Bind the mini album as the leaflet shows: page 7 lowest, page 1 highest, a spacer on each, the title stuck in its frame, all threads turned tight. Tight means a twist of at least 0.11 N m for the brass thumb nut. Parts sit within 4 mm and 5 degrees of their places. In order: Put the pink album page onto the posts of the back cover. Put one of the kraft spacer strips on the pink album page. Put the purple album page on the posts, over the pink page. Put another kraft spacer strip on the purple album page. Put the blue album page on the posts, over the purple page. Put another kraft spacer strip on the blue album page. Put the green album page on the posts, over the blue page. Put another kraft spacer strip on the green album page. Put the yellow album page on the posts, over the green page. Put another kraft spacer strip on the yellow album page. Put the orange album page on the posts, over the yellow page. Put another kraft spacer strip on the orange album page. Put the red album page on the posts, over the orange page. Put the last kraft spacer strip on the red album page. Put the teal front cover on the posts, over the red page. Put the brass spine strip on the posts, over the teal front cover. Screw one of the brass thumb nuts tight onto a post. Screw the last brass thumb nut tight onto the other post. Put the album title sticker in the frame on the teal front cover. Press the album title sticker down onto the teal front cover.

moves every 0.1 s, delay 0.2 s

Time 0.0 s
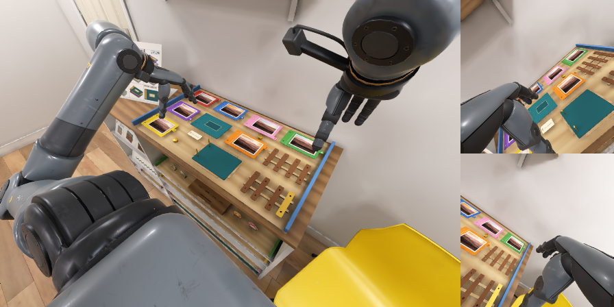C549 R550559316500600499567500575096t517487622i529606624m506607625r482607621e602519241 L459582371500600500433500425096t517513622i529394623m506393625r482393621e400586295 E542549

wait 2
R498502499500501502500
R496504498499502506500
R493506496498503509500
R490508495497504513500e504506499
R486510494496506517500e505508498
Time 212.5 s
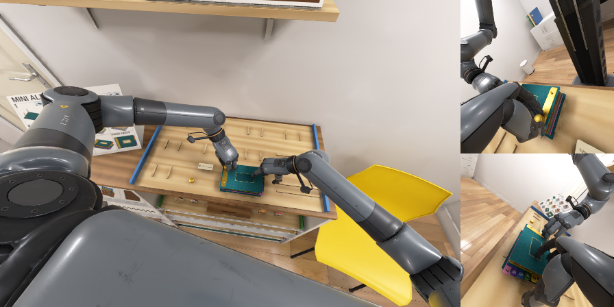C556 R536665328485599505406484530047t517503623i527589624m506544575r487540567e604604244 L497663342501600500434500575013t517468624i525438624m506438625r487460563e419569322 E519556

L501500500500523500500t502478492i499509497
Ri499496500 L501499500500523500500t501477492m500510496r500499497
L501499499500523501500i499510497
L501500499501524501500
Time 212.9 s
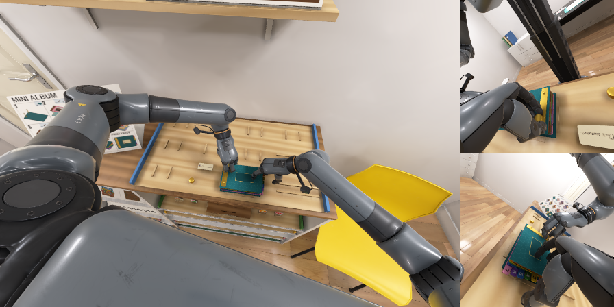C556 R535665328485599505406484530047t517503623i527589624m506544575r487540567e604604244 L497663342501600500463500593013t518468623i525439624m506438624r487460559e427571325 E519556

L500500499500523500500t499478492r500499499e517499505
L500500499500517500500
L500500499500511501500t497479492i499509497m500509496r500499499
L500500499500509501500
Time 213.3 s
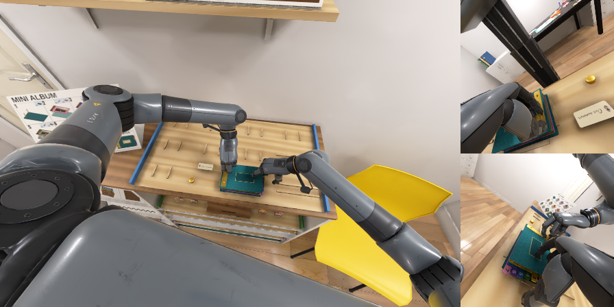C556 R535666328485599504406484530047t517503623i527590624m506544575r487540567e604604243 L497663342501600500497500600012t520467624i525439624m506439624r487458557e434572327 E519556

L500500500500499500500t497480493m500508497
hold
hold
hold
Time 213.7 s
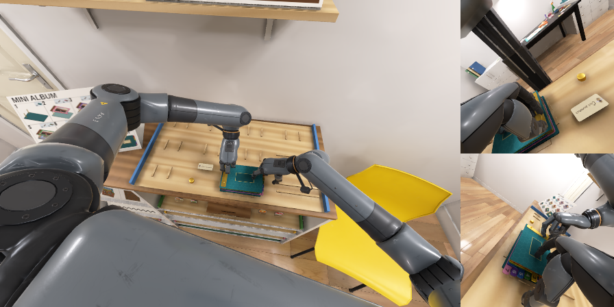C556 R535666328485599504406484530047t517503623i528590624m506544575r487540567e603604243 L497663342501600500506500600012t520467624i525439624m506438624r486457557e436572328 E519556

Lt496481493m500509496
L500500500500501500500i500508497
L501500500500507500500
L501500500500513500500t496482493
L501500500500511500500
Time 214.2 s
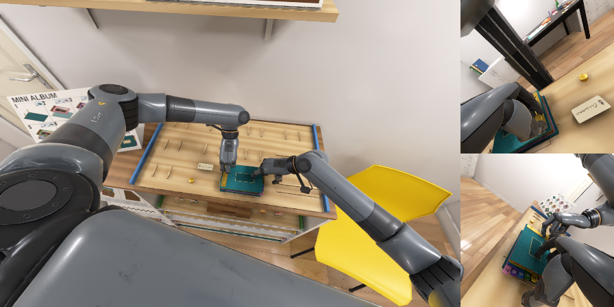C556 R535666328485599504406484530047t517503623i527589624m506544575r487540567e604605244 L497663342501600500505500600012t519467623i525439624m506438624r486457557e436572328 E519556

Ri499496501
Lt496480492
hold
Lt497483494i500507498m500508497
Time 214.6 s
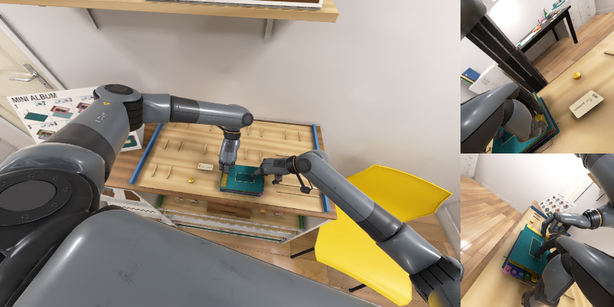C556 R535666328485599504406484530047t517503623i527590624m506544575r487540567e604605244 L497663342501600500517500599012t518467623i525439624m506438624r486457557e438572328 E519556

Lt501493498i500503499m500503499
Lt502500500i500499500m500499500
Lt502501500
Lt501501500i500498500m500498500
Lt500502500i500498500m500497500
Lt500503500i500496500m500495500
Lt500504500m500496500
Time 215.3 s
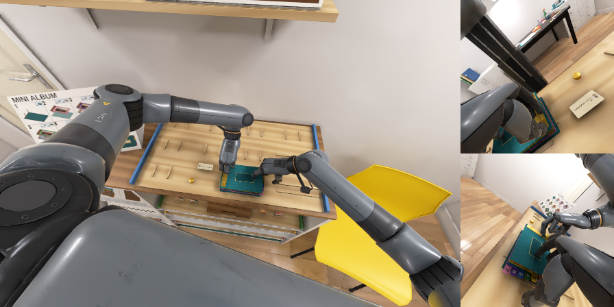C556 R535666328485599505406484530047t517503623i527590625m506544575r487540567e604605244 L497663342501600500517500599017t518470624i525437624m506437624r486457557e438572328 E519556

Li500499500m500498500r500500501
Lt499502500i500499500r500501505
Lr500503506
Lr500502507
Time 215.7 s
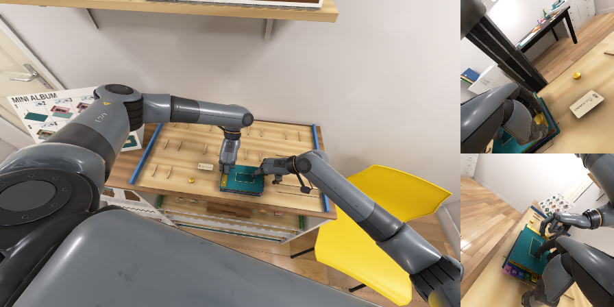C556 R535666328485599505406484530047t517503623i527590625m506544575r487540567e604605244 L497663342501600500517500599025t518474624i525433624m506432624r486457557e438572328 E519556

Lr500501505
Li500499500r500500504
hold
L500500500
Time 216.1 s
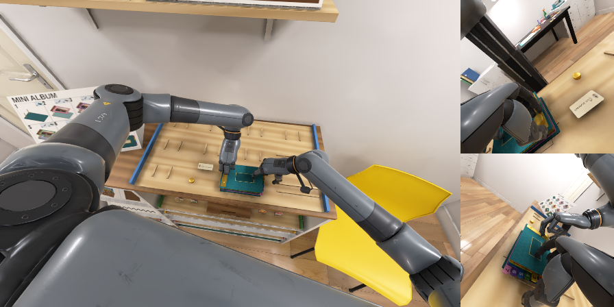C556 R535666328485599505406484530047t517503623i527590625m506544575r487540567e604605244 L497663342501600500517500599025t517475624i525433624m506432624r487460564e438572328 E519556

L500496500
Ri499495500 L500491500500499500500
L500486501500495500500
L499484501500489500500
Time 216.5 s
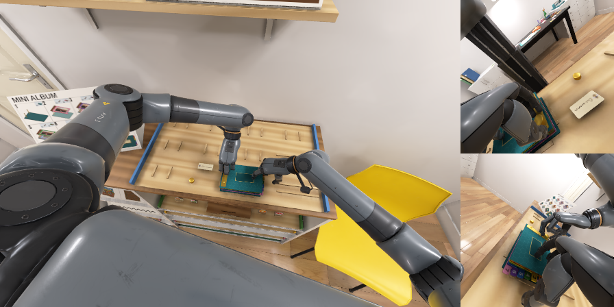C556 R535666328485599505406484530047t517503623i527590625m506544575r487540567e604605244 L497663342501600500517500599026t517475624i525432624m506432624r487460566e438572328 E519556

L496483499500476500500e477487497
L492484498500464500500e464484492
L486488496499459500500e455485485
L481492494499458499500e452484480
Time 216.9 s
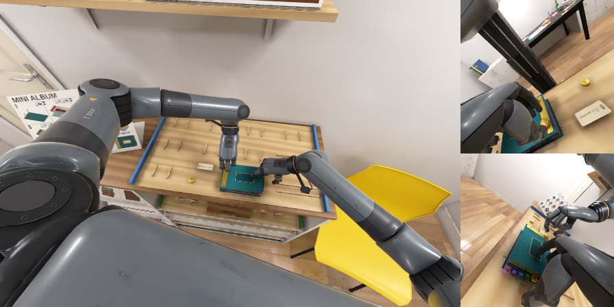C556 R535666328485599504406484530047t517503623i527590624m506544575r487540567e603605244 L496656342501600501498499600026t517475624i525432624m506432624r487460566e431568328 E519556

L479496494500457499500
L478499493499457499500
L478500493499458499500
L478500494500458499500
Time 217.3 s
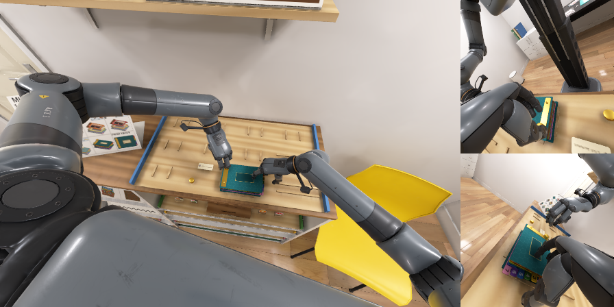C556 R536666328485599505406484530047t517503623i527589624m506544575r487540567e604604244 L489652340500600502439499580026t517475624i525432624m506432624r487460566e412560320 E519556

L478501494500458500500
L478501494500458500500e477476472
L483501495500465499500
L487500496500473499500
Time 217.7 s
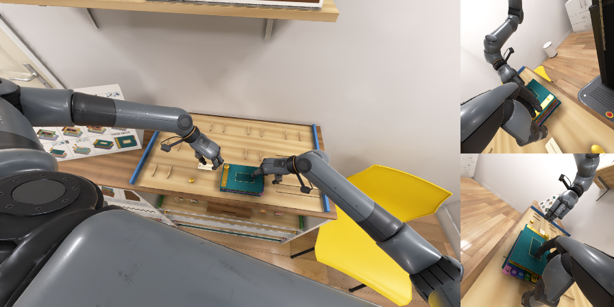C556 R536666328485599505406484530047t517503623i527589624m506544575r487540567e604604244 L479652337499600501404499528026t517475624i525432624m506432624r487460566e397552307 E519556

L489501497500477500500e486499479
L489501497500477499500e484506475
L489501496500477499500
R502506499 L489501496500478500500
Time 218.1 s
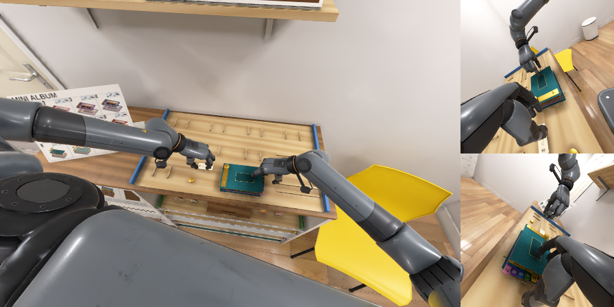C556 R535666328485599504406484530047t517503623i527589624m506544575r487540567e604605244 L472652336499600501401499483026t517475624i525432624m506432624r487460566e390547297 E519556

L489501497501478500500
R502505499 L488503497500475500500
L486507497500468500500
L485510498501462499500
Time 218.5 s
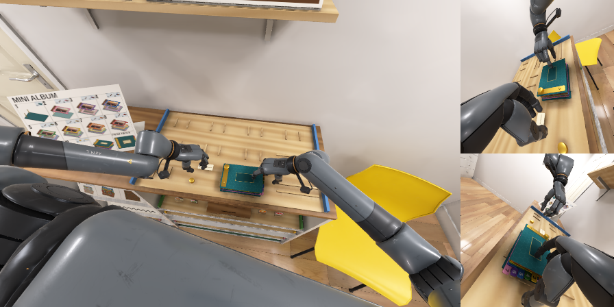C556 R536666329485599505406484530047t517503623i527589624m506544575r487540567e604605244 L468652334499600501413499452026t517475624i525432624m506432624r487460566e385550288 E519556

L486515498501459499500
L488519498500458500500
L493521499500458500500
R502506500i499496501 L497521500500460500500
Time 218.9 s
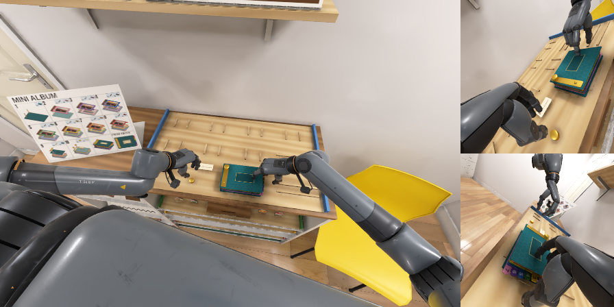C556 R536666328485599505406484530047t517503623i527589624m506544575r487540567e604605244 L461656332500600500449500414026t517475624i525432624m506432624r487460566e381560277 E519556

L499518500500468501500
R502505499 L501515500500479501500
L502512501500490501500
L501509501
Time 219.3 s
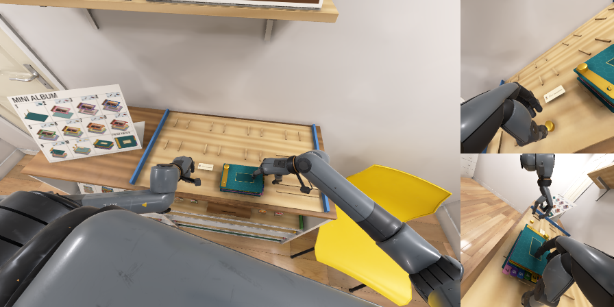C556 R536666329485599505406484530047t517503623i527590625m506544575r487540567e604605244 L459664332500600500504500400026t517475624i525432624m506432624r487460566e385583268 E519556

hold
hold
hold
hold
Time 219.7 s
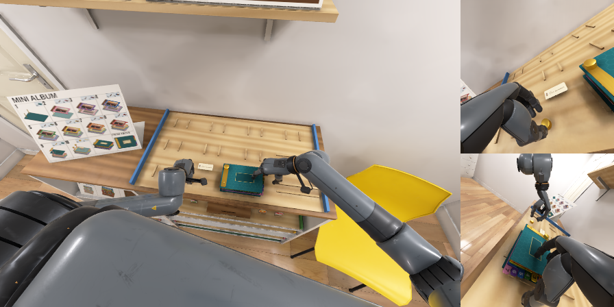C556 R536666328485599505406484530047t517503623i527590625m506544575r487540567e604605244 L459668331499600500513501401026t517475624i525432624m506432624r487460566e387589267 E519556

L500501501
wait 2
Ri499495500 L500506500
L500512500
L500514500499500499500e503504502
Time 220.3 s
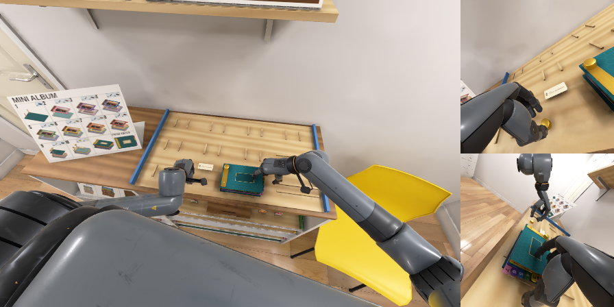C556 R536666328485599505406484530047t517503623i527590625m506544575r487540567e604605244 L459668331499600500513501401026t517475624i525432624m506432624r487460566e387589267 E519556

L500512501
L500509501500500500500
L500506500
Ri499496499
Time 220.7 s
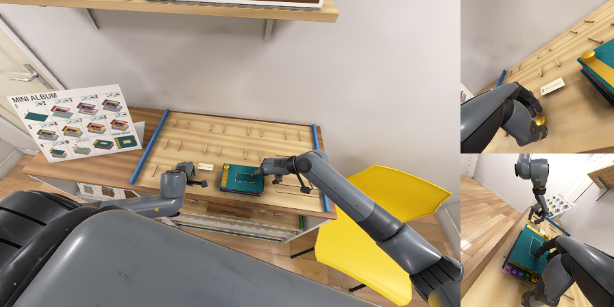C556 R536666328485599505406484530047t517503623i527589625m506544575r487540567e604605244 L459674331500600500513500401026t517475624i525432624m506432624r487460566e388591267 E519556

hold
hold
hold
Ri499495501 Lt500497500i500501500m500503500
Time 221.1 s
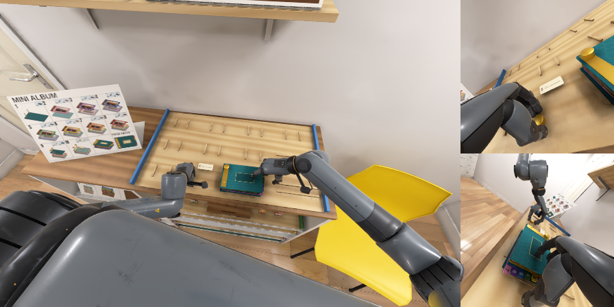C556 R536666328485599505406484530047t517503623i528590623m506544575r487540567e604605244 L459675331500600500513500401026t517475624i525432624m506432624r487460566e389592267 E519556

Lt500495500i500503500m500505500
R501505500
Ri499495501 Lt500495500i500503500m500505500
Li500504500m500503500
R502506499 Lt499500500m500501500
